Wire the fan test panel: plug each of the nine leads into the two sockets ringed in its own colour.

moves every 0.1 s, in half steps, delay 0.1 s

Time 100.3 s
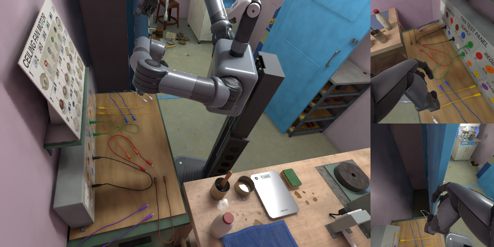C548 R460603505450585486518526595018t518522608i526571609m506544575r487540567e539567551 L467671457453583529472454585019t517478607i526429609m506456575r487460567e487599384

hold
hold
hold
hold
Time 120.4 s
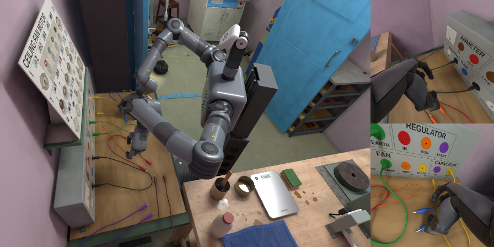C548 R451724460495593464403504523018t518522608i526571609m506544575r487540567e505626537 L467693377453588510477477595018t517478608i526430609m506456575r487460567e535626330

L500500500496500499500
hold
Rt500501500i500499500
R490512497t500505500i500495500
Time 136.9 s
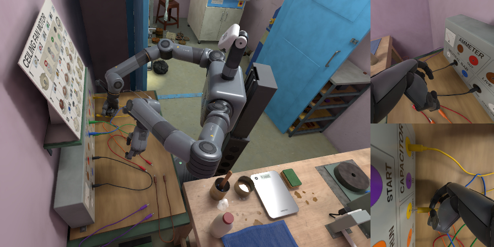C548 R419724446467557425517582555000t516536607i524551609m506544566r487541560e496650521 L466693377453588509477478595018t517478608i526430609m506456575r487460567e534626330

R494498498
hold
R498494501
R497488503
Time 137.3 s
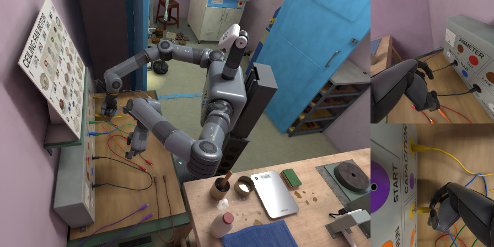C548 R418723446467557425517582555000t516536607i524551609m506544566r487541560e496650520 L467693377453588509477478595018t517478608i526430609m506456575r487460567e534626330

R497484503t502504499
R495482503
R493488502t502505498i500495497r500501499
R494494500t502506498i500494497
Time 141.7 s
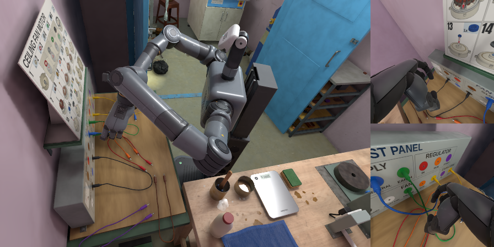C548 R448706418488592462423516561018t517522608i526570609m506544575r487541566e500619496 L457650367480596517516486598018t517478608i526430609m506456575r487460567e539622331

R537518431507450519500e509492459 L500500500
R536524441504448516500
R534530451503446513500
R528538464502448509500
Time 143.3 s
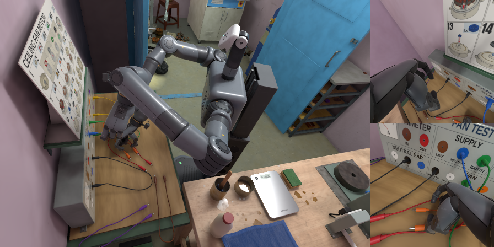C548 R460728398515593467405504469013t517526608i526567609m506544575r487541566e496633492 L457650367480596517516486598018t517478608i526430609m506456575r487460567e539621331

R489534489500494500500i500495500
R497524497t500501500i500495500
R499514502t500502500i500495500
R501508502t500503500i500495500
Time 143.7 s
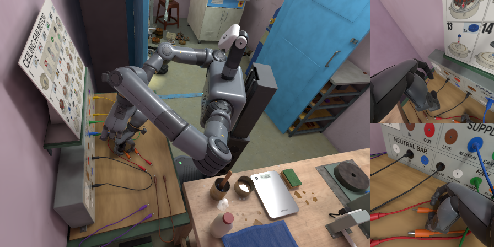C548 R458733396516593467406504466007t518529608i525561609m506544575r487541566e496638491 L457650367480596517516486598018t517478608i526430609m506456575r487460567e539621331

R500508500t499503500i499495500
Rt499503500i499495500
R500502500t500503500i500495500
Rt500503500i499494499
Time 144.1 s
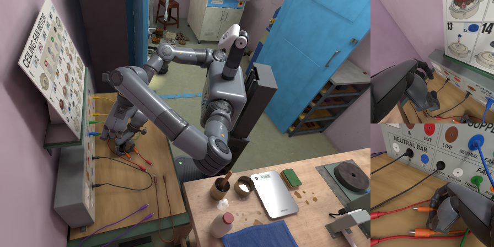C548 R459734396516593467406504466001t517532608i525555609m506544575r487541566e496639490 L457650367480596517516486598018t517478608i526430609m506456575r487460567e539621331

Rt500504500
Rt500505500i500499500
Rt500502499i500498499
R498500499t501505497i500495496m500500498r500500498
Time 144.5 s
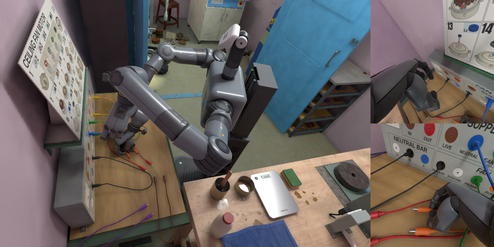C548 R459734396516593467406504466000t517534608i524552609m506544575r487541566e496638490 L457650367480596517516486598018t517478608i526430609m506456575r487460567e539621331

R498498499t501508496i499491494m500500497r500500497
R500488500t501507497i499493496m500500497
R500478500t501504499i500496499m500500497r500500497
R502470501m500500497r500500497
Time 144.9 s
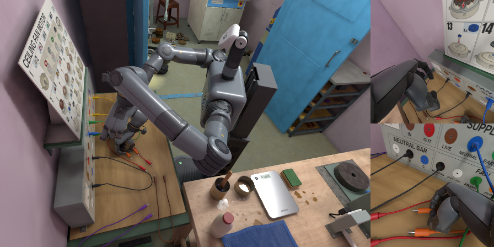C548 R458732396516593467406504466000t517534607i524550608m506544571r487541563e496637491 L457650366480596517516486598018t517478608i526430609m506456575r487460567e539621331

R502468501m500500497
R500478500m500500497r500500497
hold
Rt501505498m500501498r500501498
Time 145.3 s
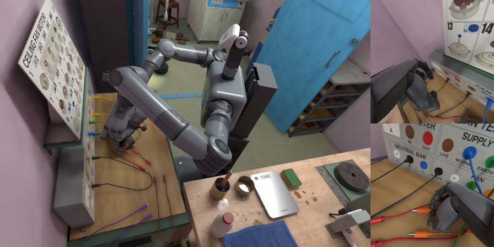C548 R459727396516593467406504466000t517534608i524550609m506544567r487541559e496634492 L457650366480596517516486598018t517478608i526430609m506456575r487460567e539621331

hold
R499496502500502500500
R505482505502512494500
R510462509504526486500e507464496
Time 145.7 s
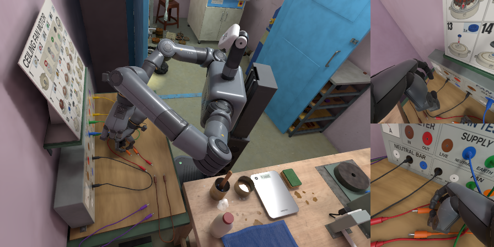C548 R459726397516593467405506470000t516534608i524550609m506545566r487542558e496633492 L457650366480596517516486598018t517478608i526430609m506456575r487460567e539621331

R524442519505540481500
R537430533504550476500i500496497
R546428545503554474500r500500501
R550432555499554473500m500499501
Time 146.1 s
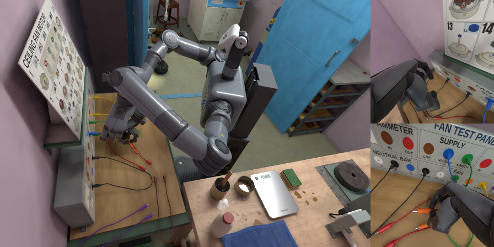C548 R466712403519591463403522504000t516534608i524550609m506545566r487542559e499619495 L457650366480596517516486598018t517478608i526430609m506456575r487460567e539621331

R546440562497554472500m500499502r500500502
R541452565495552472500
R531464564493552471500m500500502r500500502
R520476563491552473500e515478554
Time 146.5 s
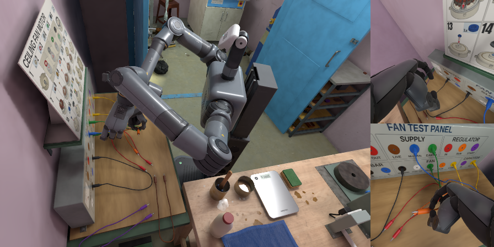C548 R474701416520585452418541540000t516534608i524550609m506544568r487542561e503610507 L457650366480596517516486598018t517478608i526430609m506456575r487460567e539621331

R504490561488554476500
R488502559487554478500
R472516552485552477500
R455528544483554479500
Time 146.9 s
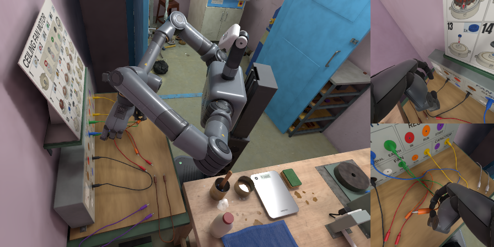C548 R472701428511577437448558562000t516534608i524550609m506544569r487542561e505610518 L457650366480596517516486598018t517478608i526430609m506456575r487460567e539621331

R437538535480554482500m500500499r500500499
R425546526479552486500m500500498r500500498
R415550517478552488500
R409552507480550490500i500495498
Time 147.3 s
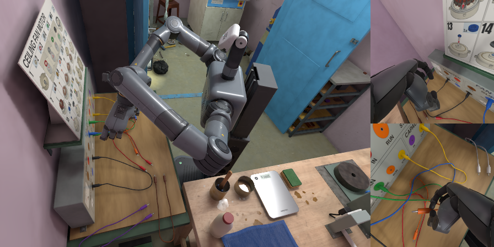C548 R456710433492566425482573566000t516534608i524550609m506544567r487542560e501621522 L457650367480596517516486598018t517478608i526430609m506456575r487460567e539621331

R405552498479548492500t502506498i500495497e477556477
R407548490481546495500i500494497e479556470
R421538487484538498500t502507497i500494496
R442524486488528499500t502508497i500493496
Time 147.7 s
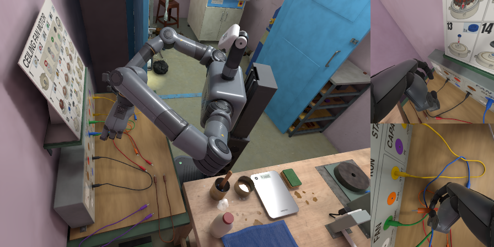C548 R435720432470557423507582557000t516534608i524550609m506544567r487542560e496634516 L457651366480596517516486598018t517478608i526430609m506456575r487460567e539622331

R470510490492514500500t502509496i499492495m500500499r500500499
R493502496
Rt502510496i499491494m500501498r500501499
Rt502507497i500494496m500501498r500501498
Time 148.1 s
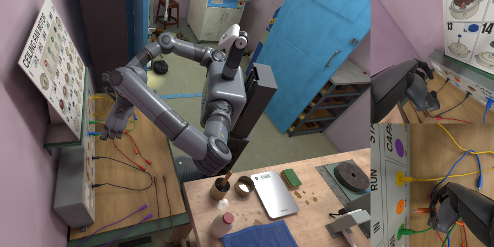C548 R431721431465554423511584554000t516535608i524550609m506544566r487542559e495637515 L457650367480596517516486598018t517478608i526430609m506456575r487460567e539622331

R496502499t502505498i500495497m500501498
R483510495501504496500
R470516490503508490500
R466512489505508489500
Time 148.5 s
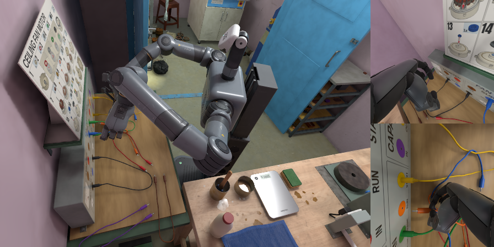C548 R428723430465556425515583554000t516535608i524550609m506545564r486543557e494640511 L457650367480596517516486598018t517478608i526430609m506456575r487460567e539622331

R472504490503508490500
R481500493m500499501r500500501
R490500497m500499502r500499502
R494498500m500499503r500499503
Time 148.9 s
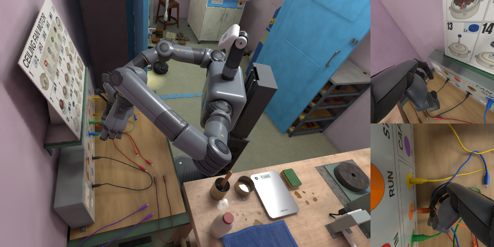C548 R423724428465558427520581555000t516535608i524550609m506544565r487542558e494644506 L457650366480596517516486598018t517478608i526430609m506456575r487460567e539622331

Rm500500501r500500501
R499492502m500500499r500501499
R498486506m500501498r500501498
R496482507t502506497i500494496
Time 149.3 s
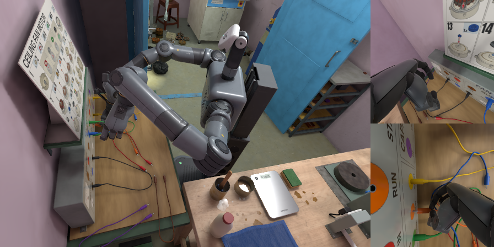C548 R423723429465558427520581555000t516535608i524550609m506544565r487543558e494643507 L457650366480596517516486598018t517478608i526430609m506456575r487460567e539622331

R494482507t502507497i499493496m500501499r500500499
R493486504t502508496i499492495m500500499r500500499
Rt502509496i499491494
Rt502510495
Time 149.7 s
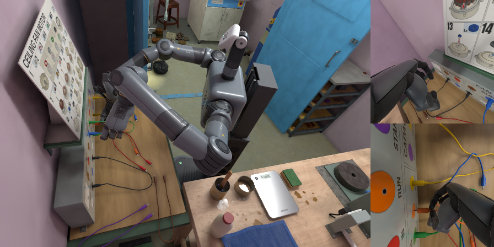C548 R423720430465558427520581555000t516535608i524550609m506545564r486543557e494642507 L457650367480596517516486598018t517478608i526430609m506456575r487460567e539622331

Rt503511495i499490493
R494498500i499489493
R488498499
R481498495
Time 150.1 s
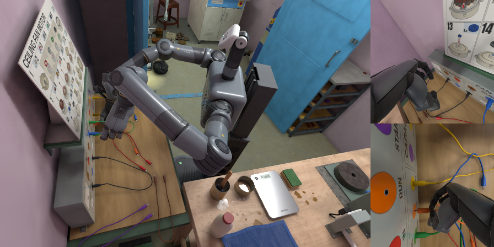C548 R422720430465558427520581555000t516535608i524550609m506545564r486543557e494643507 L457650367480596517516486598018t517478608i526430609m506456575r487460567e539622331

R476496496
R472494497
R474496495
R474494497
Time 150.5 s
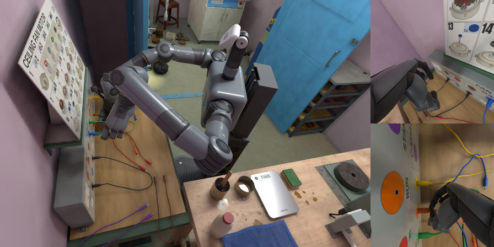C548 R420721429466559427521581555000t516536608i524551609m506545564r486543557e494645504 L458650367479596517516486598018t517478608i526430609m506456575r487460567e539622331

R474494497
hold
R484496498
R494496500
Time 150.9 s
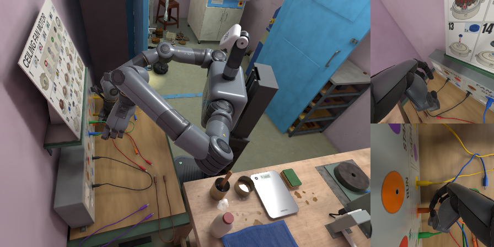C548 R420720429465559427521581555000t516536608i524551609m506545564r486543557e494645505 L458650367480596517516486598018t517478608i526430609m506456575r487460567e539622331

R496496501
hold
hold
R498498499i499489493
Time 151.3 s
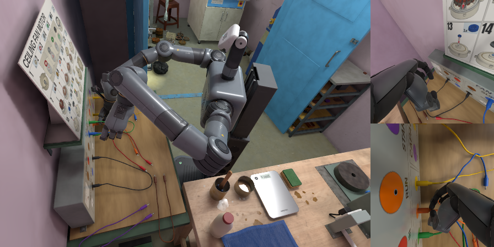C548 R420720429465558427520581555000t516536608i524551609m506545564r486543557e494644506 L457650366480596517516486598018t517478608i526430609m506456575r487460567e539622331

R502498501t503505497i500496496m500500502r500499502
R506498502t502496499i501509499m500499507r500498506
R509498505t502488500i502518499r500499507
R519494513t501487501i502519501m500500506r500499506
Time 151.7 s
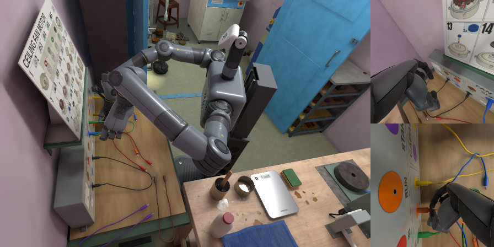C548 R421720429465558427520581555003t517531608i525559608m506544570r487541562e494643507 L457651366480596517516486598018t517478608i526430609m506456575r487460567e539622331

R525486521502498501500i501512501m500500505r500499505
R535480526506488500500t500496499m500500504
R541476525512474501500t500499499i500501500
R552472522518462503500
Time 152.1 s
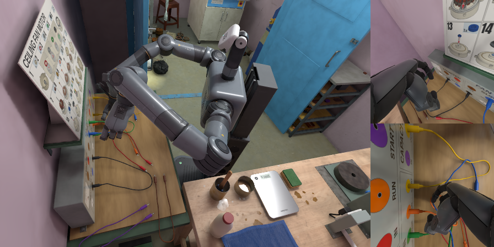C548 R429717435471561426514579560018t518522608i526571609m506544575r487540567e495636514 L457650367480596517516486598018t517478608i526430609m506456575r487460567e539622331

R560470516524454504500i500499500
R562474506525450507500e512450507
R561478496523450508500e511454497
R556484484522450510500e509462488
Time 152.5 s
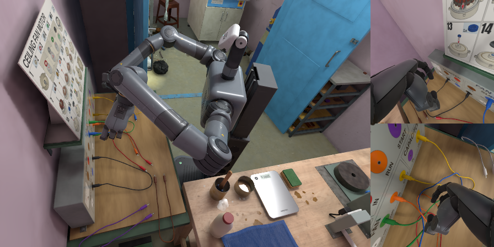C548 R443711437493572431486567573018t518522608i526570609m506544575r487540567e498626517 L457650367480596517516486598018t517478608i526430609m506456575r487460567e539621331

R554490475521450514500e508468479
R552496466519450515500e505472472
R550500460519450515500e505476466
R547502455516450517500e505478460
